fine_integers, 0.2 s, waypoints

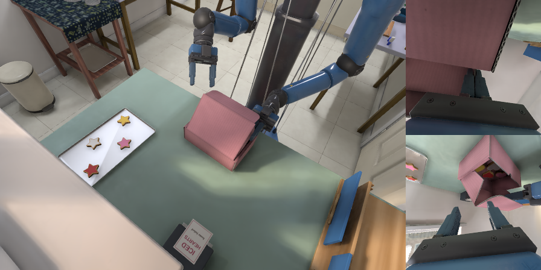R 409 -150 202, 70 44 -56, -63 75 -20, 62. L 459 82 119, 100 -8 2, 8 100 -2, 7. Base. Camera 915 133 722, -50 -26 -83, -52 85 5
40912,-14967,20156,-8504,19987,1757,6176,45923,8175,11907,465,15548,-789,667,0,0,0

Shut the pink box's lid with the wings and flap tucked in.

41899,-10841,21156,-11740,19349,3439,6176,45919,8227,11915,453,15523,-800,650,35,-18,-2
